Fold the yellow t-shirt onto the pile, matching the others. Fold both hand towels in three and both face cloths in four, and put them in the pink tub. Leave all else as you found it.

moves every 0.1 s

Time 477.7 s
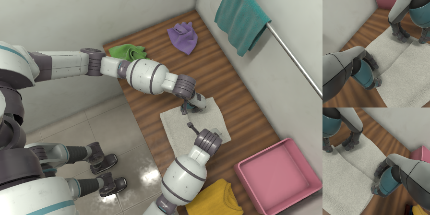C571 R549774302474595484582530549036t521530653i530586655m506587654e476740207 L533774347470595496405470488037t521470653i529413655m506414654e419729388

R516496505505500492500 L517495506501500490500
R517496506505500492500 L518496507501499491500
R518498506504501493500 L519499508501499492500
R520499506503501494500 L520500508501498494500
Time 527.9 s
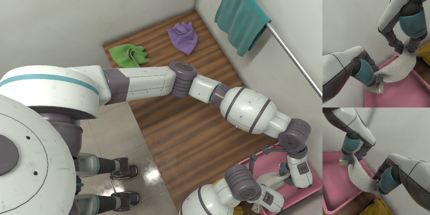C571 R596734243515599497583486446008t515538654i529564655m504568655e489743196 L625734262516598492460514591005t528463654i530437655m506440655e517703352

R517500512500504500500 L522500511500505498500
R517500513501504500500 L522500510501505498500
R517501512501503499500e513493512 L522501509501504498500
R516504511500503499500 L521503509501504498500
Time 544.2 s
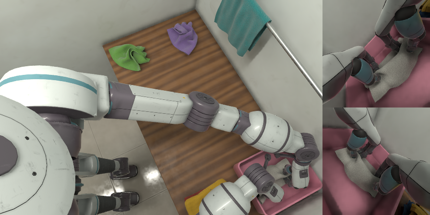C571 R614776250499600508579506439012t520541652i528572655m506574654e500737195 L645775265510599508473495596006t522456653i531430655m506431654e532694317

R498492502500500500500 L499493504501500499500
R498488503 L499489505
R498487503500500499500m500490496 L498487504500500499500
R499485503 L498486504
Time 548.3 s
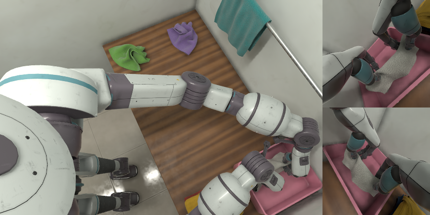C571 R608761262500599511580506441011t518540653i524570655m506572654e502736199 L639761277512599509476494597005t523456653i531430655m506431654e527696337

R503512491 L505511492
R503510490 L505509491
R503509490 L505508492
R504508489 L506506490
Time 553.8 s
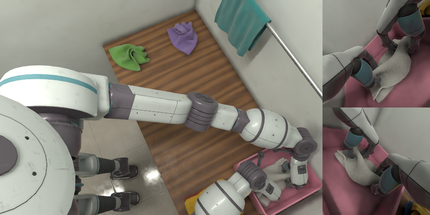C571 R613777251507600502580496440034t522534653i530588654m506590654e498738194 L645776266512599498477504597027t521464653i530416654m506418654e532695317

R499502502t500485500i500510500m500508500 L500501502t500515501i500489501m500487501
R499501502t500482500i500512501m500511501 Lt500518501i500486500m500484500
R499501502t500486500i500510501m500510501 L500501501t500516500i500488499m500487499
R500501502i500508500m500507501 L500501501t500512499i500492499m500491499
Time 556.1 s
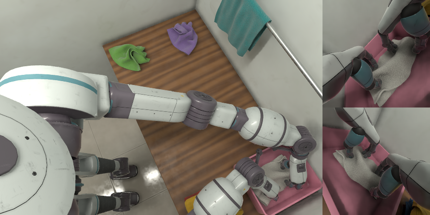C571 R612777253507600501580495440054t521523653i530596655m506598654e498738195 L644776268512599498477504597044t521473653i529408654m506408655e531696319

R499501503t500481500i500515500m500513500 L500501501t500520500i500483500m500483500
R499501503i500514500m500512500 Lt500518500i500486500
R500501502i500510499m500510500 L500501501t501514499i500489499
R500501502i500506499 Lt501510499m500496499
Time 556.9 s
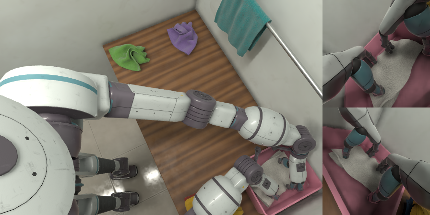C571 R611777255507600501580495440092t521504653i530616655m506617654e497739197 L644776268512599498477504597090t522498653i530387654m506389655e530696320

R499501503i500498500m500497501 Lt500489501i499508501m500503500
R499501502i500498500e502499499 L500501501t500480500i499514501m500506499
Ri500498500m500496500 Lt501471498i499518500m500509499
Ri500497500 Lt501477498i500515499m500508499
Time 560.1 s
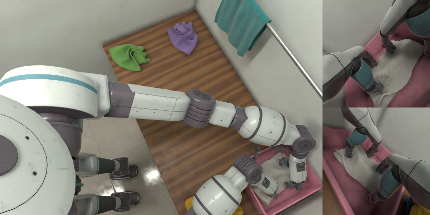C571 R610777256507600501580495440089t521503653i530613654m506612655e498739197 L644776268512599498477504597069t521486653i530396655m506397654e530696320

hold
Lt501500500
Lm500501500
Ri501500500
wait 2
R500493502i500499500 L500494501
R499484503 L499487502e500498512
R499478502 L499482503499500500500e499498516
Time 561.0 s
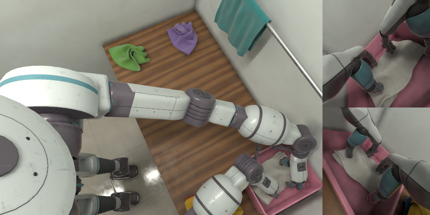C571 R610774257507600501580495440089t521503653i530612654m506613655e498738197 L644773269512599499477504597069t522487653i530397655m506398654e530696323

R499478501 L498480503t499502500i500499500m500497500
R499480500499500499500 L497481503499500500500t499505500i500496500m500494500
R500478500 L499478502498500499500t499508500i500492500m500491500
R500478499499500498500 L498478503498500498500t500507500
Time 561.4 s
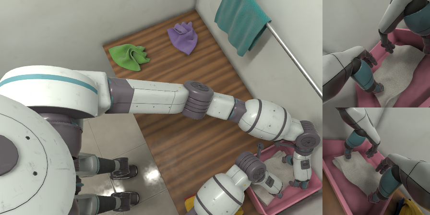C571 R610765257508600501580494440089t521503653i530612654m506613655e500737197 L643764270513599497478506597078t521491653i530393655m506392654e529697330

R500479498499500498500 L497480503498500498500
R500481498499501497500e505497495 L497482504497499498500
R500482498499501497500 L497483503497499498500
R500490498 L498490502498500499500
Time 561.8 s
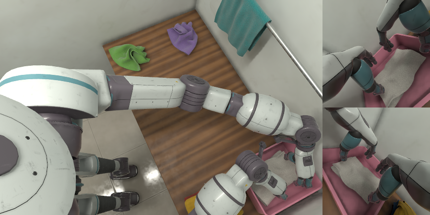C571 R610757256512599500579490440089t521503653i530612654m506613655e502736195 L642757271516599494477509597086t521495653i530389655m506389654e526698337

hold
hold
hold
hold
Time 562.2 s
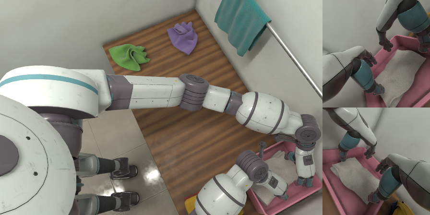C571 R610755256513599499579489440089t521503653i530612654m506613655e502736195 L642755271516598493477511597086t521495653i530389655m506389654e526698337

hold
R501504497500501501500t500503500i500496500m500497500
R503508494501503503500t500507500i500492500m500493500
R504511493502504504500t500510500i500489500m500490500
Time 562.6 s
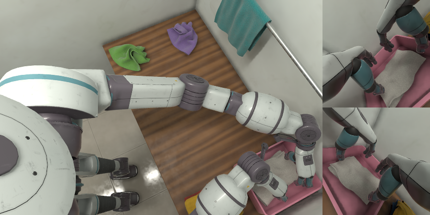C571 R611757255511599500578491438083t521506653i530608654m506610655e502736195 L642755271516598493477511597086t521495653i530389655m506389654e526698337

R505512493502505504500t500511500i500489500m500489500
R504513493502505504500t500511500i500489500m500489500
R504514493502505504500t500510500i500495500m500489500
R504515494502505505500t500508500i500495500m500495500
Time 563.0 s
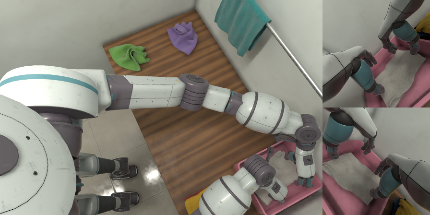C571 R612762252505600502574498433056t522519653i530595654m506596655e502736198 L642755271516598493477511597086t521495653i530389655m506389654e526698337

R504516494501505505500t500502500m500496500
R503516496501504504500t500498500i499500500m500499500
R502516496501504503500t500504499i500496499m500496499
R501516497501503502500t500501500i500499500m500499500
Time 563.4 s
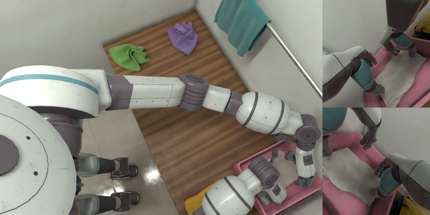C571 R613770250498600505569505427048t522523653i530592654m506591654e503736201 L642755271516598493477511597086t521495653i530389655m506389654e526698337

R501516498t500503500i500498500m500499500e499501498
R501517498t500500501i500501500m500501500e498501496
R501515498i500501500m500501500
R500509499
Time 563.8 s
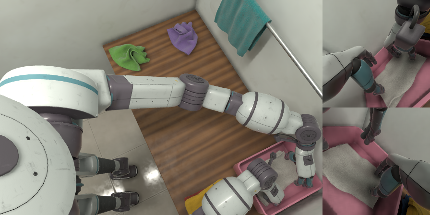C571 R614776249498600505568505427047t522524654i530592654m506591654e502736200 L642755271516598493477511597086t521495653i530389655m506389654e526698337

Rt500500499
R498502503
R497502506500501500500
R496502508500502500500i500500501m500501501
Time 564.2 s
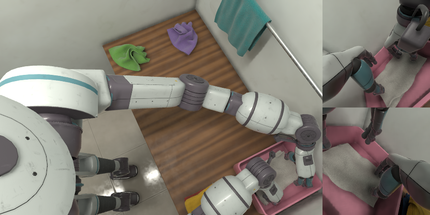C571 R613776250498600505568505426048t522524653i530593654m506592654e502736201 L642755271516598493477511597086t521495653i530389655m506389654e526698337

R495502508500502500500
R494502509500502500500
R494502510501502501500
R495502510501502501500i500498500
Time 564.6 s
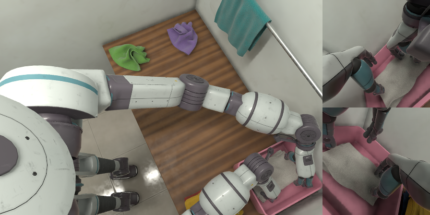C571 R611776254498600505565505424049t522524653i530593655m506593655e501737204 L642755271516598493477511597086t521495653i530389655m506389654e526698337

R495502509500502501500m500499500
R495503508500502500500
R495502508
R497502505501501501500i500499499
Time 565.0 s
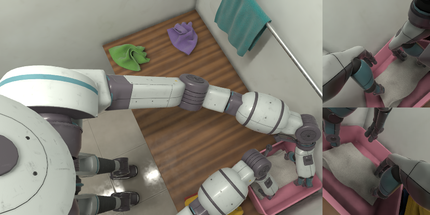C571 R610776256499600504564504423048t522524653i530592655m506593655e501737207 L642755271516598493477511597086t521495653i530389655m506389654e526698337

hold
hold
R499502501
hold
R499498501
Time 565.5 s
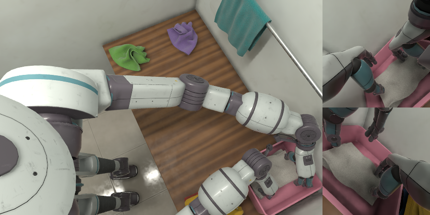C571 R609776257498600505563505423048t522524653i530592654m506592655e501737208 L642755271516598493477511597086t521495653i530389655m506389654e526698337

R500494500
R501494499500500500500m500500499
R502495498
R504498495500502500500
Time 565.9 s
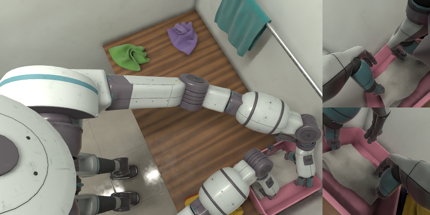C571 R610774256498600505563505422048t522524653i530592654m506592654e501737207 L642755271516598493477511597086t521495653i530389655m506389654e526698337

R505499492500503500500m500500501
R504502493i500501501m500500501
R503504496i500501500
R501507499
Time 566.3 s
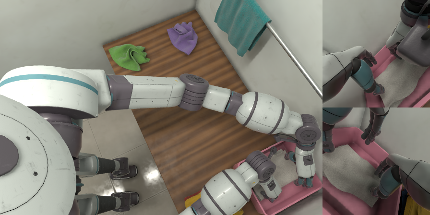C571 R612775254498600505561505421048t522524653i530592655m506592655e502736207 L642755271516598493477511597086t521495653i530389655m506389654e526698337

R500508499499501500500t500500501
R500507500
R500504500500500500500
hold
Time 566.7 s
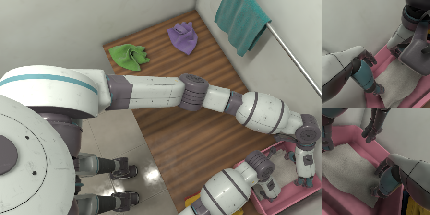C571 R612776254499600504561504421048t522524654i530592654m506592654e502736208 L642755271516598493477511597086t521495653i530389655m506389654e526698337

Ri500500501
Rt500503500m500498500
Rt500506500i500496500m500495500
Ri500494500
Rt500506500i500494500m500495500
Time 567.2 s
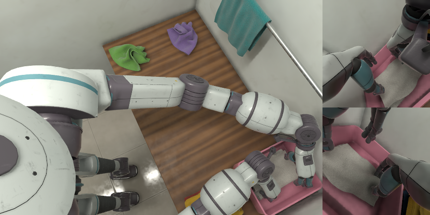C571 R612776254499600504561504421040t522528654i530588655m506588654e502736207 L642755271516598493477511597086t521495653i530389655m506389654e526698337

Rt500505500i500495500m500495500
Rt500505500i500494500
Rt500506499i500494499m500496500
Rt499506499i500494499m500496500
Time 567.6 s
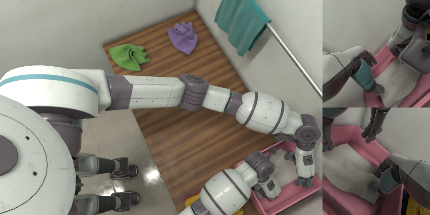C571 R612776254499600504561504421030t522533654i530583655m506583654e502736207 L642755271516598493477511597086t521495653i530389655m506389654e526698337

Ri500494500m500496501
Rt500504500m500496500
Rt500505500i500495500m500495500
Ri500493500m500495500
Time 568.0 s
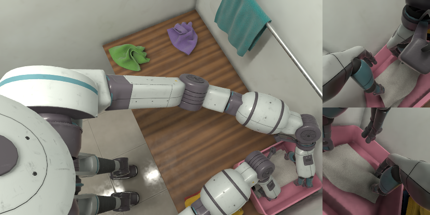C571 R612776254499600504561504421024t522534654i530579655m506579655e502736207 L642755271516598493477511597086t521495653i530389655m506389654e526698337

Rt500502499i500493499m500495500
R500502500500500500500t500502499i500492499m500495500
Ri500497499m500494500
Rm500494499
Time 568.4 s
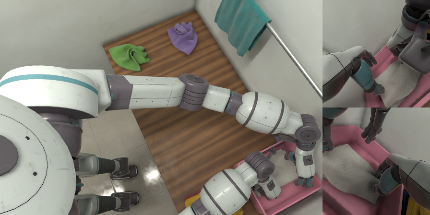C571 R612776254499600504560504420022t522532654i530575655m506574655e502736207 L642755271516598493477511597086t521495653i530389655m506389654e526698337

Rt500503499m500494499
Rt500509499i500495499m500497499
Rt501521495i500487496m500494497
Rt503532490i500480493m501491496
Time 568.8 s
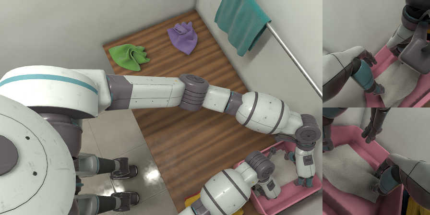C571 R612776254499600504560504420015t522535654i530571654m506571654e502736207 L642755271516598493477511597086t521495653i530389655m506389654e526698337

Rt503535487i499479491m501489495
Rt503533488i499481492
hold
Rm500490496
Ri500481493
Rt503533488
Rm501489496
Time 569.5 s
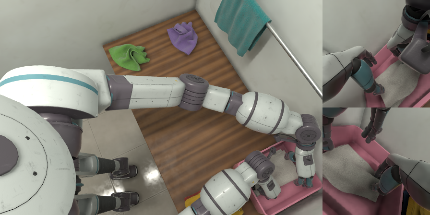C571 R612776254499600504560504420012t522537653i530568654m506570654e502736207 L642755271516598493477511597086t521495653i530389655m506389654e526698337

Rt503534488i499481492
Rm500489496
Rm500489495
Rt503535487i499480492m500488495
hold
hold
Rt503536487i499480491
hold
hold
Rm501488495
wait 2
Ri499479491
hold
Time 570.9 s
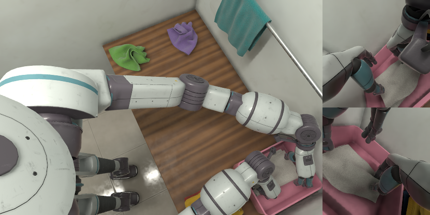C571 R612776254499600504561504421011t522536654i529568654m506568654e502736207 L642755271516598493477511597086t521495653i530389655m506389654e526698337

hold
Rt504537487
R500500500 L500499500
R500494500500499500500e503498496 L499494501498500499500
R501487501 L499490502496500498500
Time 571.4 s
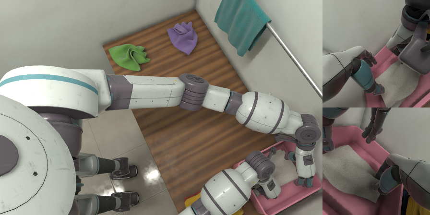C571 R612775254499600504561504421011t520536654i525567654m505568654e502736207 L642754271517598492477512597086t521495653i530389655m506389654e525699338

R501483502501499500500 L499489503496500498500
R501482503501498501500 L498489503496499499500
R502481503 L498488503495499499500
R503480503500498501500 L499487502495500498500
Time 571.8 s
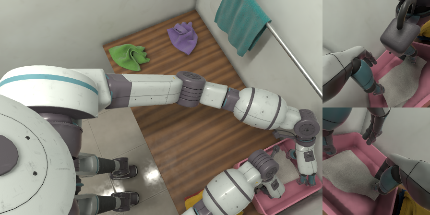C571 R612769255499600505563505422011t521536654i525567654m505568654e504735207 L641749272519597487477517596086t521495653i530389655m506389654e523700342

R502481504501498500500 L499487502495500498500
R502481505501498500500 L498487503495500498500
R502480506501497500500 L498487503495500498500
R503481506t504538486 L499487503495500498500e495501509
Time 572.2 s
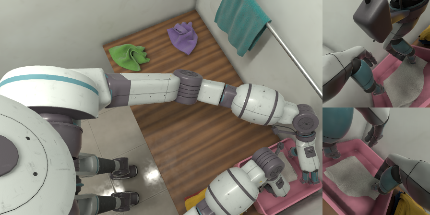C571 R613759257498600506565506425011t521536654i525567654m505568654e507733207 L641742273523595479478526594086t521495653i530389655m506389654e521702345

R503483506501498500500 L499489502495500498500
R503484507501497500500e509494500 L499489502496500498500
R504484506 L498490502496500499500
R503487504500498500500m501488495 L499491502496499499500
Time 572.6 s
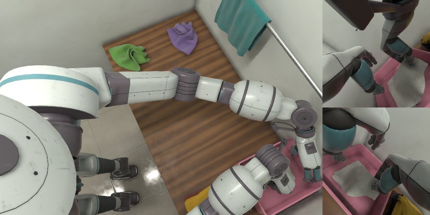C571 R615752260498600507568506427011t521536654i525568654m505568654e510731208 L640737274525593474478532592086t521495653i530389655m506389654e519702348

R501493503501499501500 L500495501
hold
hold
Ri504478491
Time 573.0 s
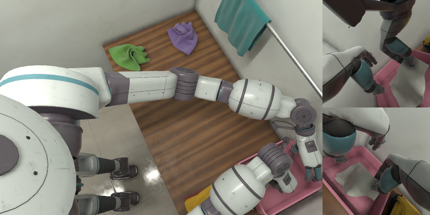C571 R615750260498600507569507428011t521536654i525568654m505567655e511730209 L640736274526592472478534591086t521495653i530389655m506389654e519703348

hold
hold
hold
R498505502
R495510504
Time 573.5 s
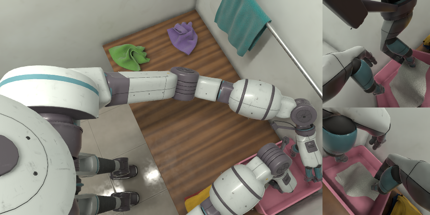C571 R615752261498600507569507428011t521536654i525567654m505567655e511730209 L640736274526592472478534591086t521495653i530389655m506389654e519703348

R494512504
R495511502501500500500
R496511501501500501500
R496512500
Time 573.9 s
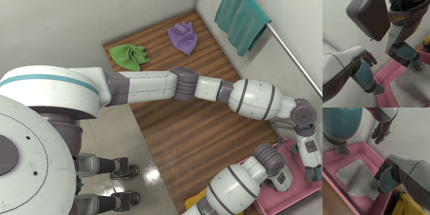C571 R613756262497600508569508428011t521536654i525567654m505567655e508732209 L640736274526592472478534591086t521495653i530389655m506389654e519703348

R496512499
R496513497t504539486m501488495
R497513495
R498513492500500499500
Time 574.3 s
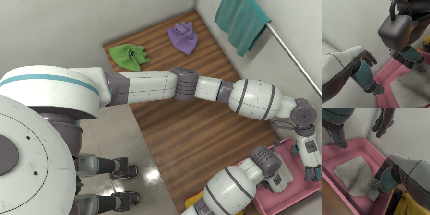C571 R611762260497600508569508428010t521536654i525567654m505566655e505734208 L640736274526592472478534591086t521495653i530389655m506389654e519703348

R499512491i504478491m502488494
R500512490499500499500
R501510489498501499500
R503509488t504540485e500500491
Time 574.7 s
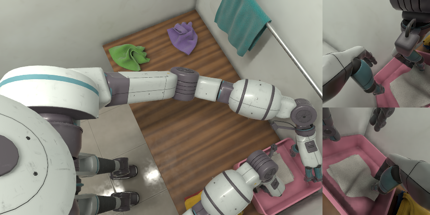C571 R611767256498600506568506427010t521536655i525567654m506566655e503736205 L640736274526592472478534591086t521495653i530389655m506389654e519703348

R504507487498501500500
R505506486498501499500
R504507486498501499500
R504508486498502499500
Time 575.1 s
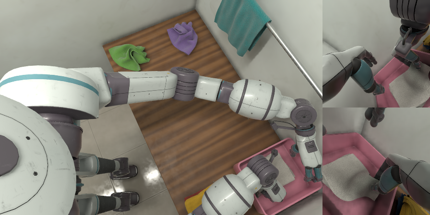C571 R613770250499600503567503426010t521536655i525567655m506566655e503736202 L640736274526592472478534591086t521495653i530389655m506389654e519703348

R504507487498502498500
R504507489498501498500
R502509495498501498500
R499510502498502499500
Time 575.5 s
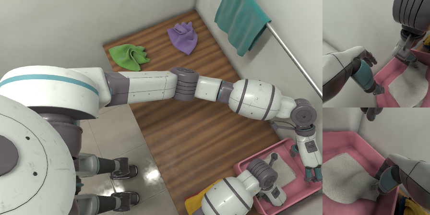C571 R614773246502600501566499425010t521536654i525567655m506567655e502736200 L640736274526592472478534591086t521495653i530389655m506389654e519703348

R497510507499502499500
R496510509499502499500
R496509510
R496508510500501500500
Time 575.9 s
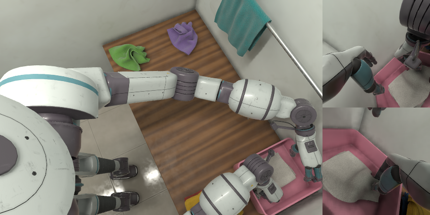C571 R613775250503600499564497423010t521536654i525567655m506567655e501737203 L640736274526592472478534591086t521495653i530389655m506389654e519703348

R497507507
R498507504500501501500
R498506502
hold
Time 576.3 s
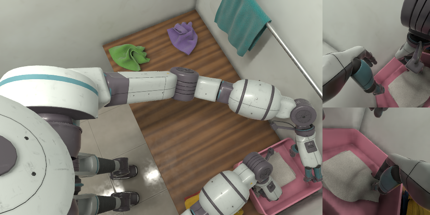C571 R613775251503600499563498422010t521536654i525567655m506566655e501737204 L640736274526592472478534591086t521495653i530389655m506389654e519703348

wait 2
R499505501t503530490i504486494m500495496
R499504501t501505498i504509500m500514500
R499504502t500484499i503523501m500525500
Rt499478499i502528500m500529500
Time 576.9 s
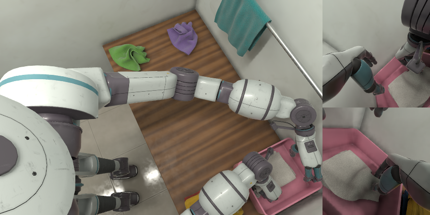C571 R612775251503600500563498422023t522535654i529576655m506579654e501737205 L640736274526592472478534591086t521495653i530389655m506389654e519703348

R499503501t500477499i501527499m501525499
R499502501t500486499i501521498m501518499
R498501502t500497500i500506500m500505500
R498501502t500503500i500498500m500498500
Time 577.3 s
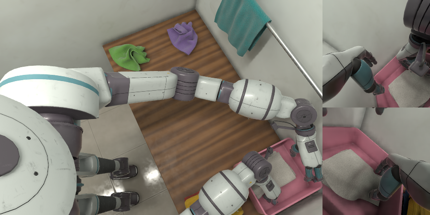C571 R612776252502600500563498422071t521513653i530604654m506604654e501737205 L640736274526592472478534591086t521495653i530389655m506389654e519703348

R498501502i500494501m499495501
R499501502t500505500i500499500m500500501
R499501502t501512500i500496500m500499500
R499501502t501518498i500491499m500496499
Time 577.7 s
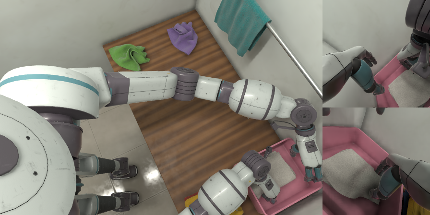C571 R612777253503600500563498422063t521518653i530600655m506601655e501737206 L640736274526592472478534591086t521495653i530389655m506389654e519703348

R499501502t501514498
R498501502t500507499m500495500
R498501502t499501500m500496500e501499497
R499501502t499498501e501499498
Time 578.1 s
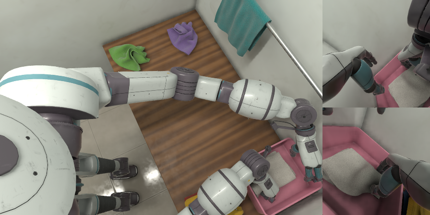C571 R611777254502600500563498422041t522532652i530592654m506596654e501737206 L640736274526592472478534591086t521495653i530389655m506389654e519703348

R499500501
R498501502t500497501i500500501
R499501502
hold
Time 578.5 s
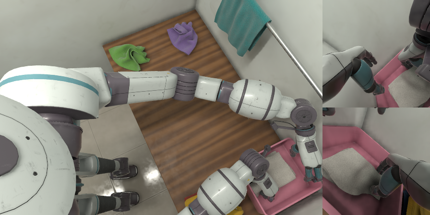C571 R610777254502600500563498422043t522529653i530592655m506594654e501737206 L640736274526592472478534591086t521495653i530389655m506389654e519703348

Rm500499500
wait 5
R499501501t500497501i500502500m500501501
R499502502t500488501i500510500m500509501
R498501503t500478500i500518500m500516500
